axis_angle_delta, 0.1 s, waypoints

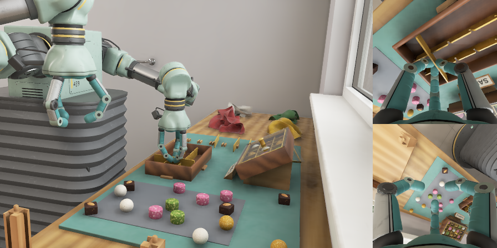R 318 -420 230, 0 1 -100, 0 100 1, 44, tips 0 -30 132, 26 15 132, -26 15 132. L 427 -54 57, 1 3 -100, 8 100 3, 2, tips 0 10 147, 7 -5 146, -7 -5 147. Base. Camera 676 -999 384, -22 95 -22, 97 23 4

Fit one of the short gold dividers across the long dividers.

right position: 0.0 0.0 0.0; rotation: -0.86 0.51 -0.01 0.6; gripper: 4.4; thumb: 0.0 0.0 0.0; index: 0.0 0.0 0.0; middle: 0.0 0.0 0.0
left position: 0.0 0.0 -0.4; rotation: 0.03 -0.25 0.97 0.5; gripper: 0.0; thumb: 0.0 -0.8 -0.4; index: -0.3 0.6 -0.3; middle: 0.3 0.5 -0.2
base: 0.0 0.1 0.0
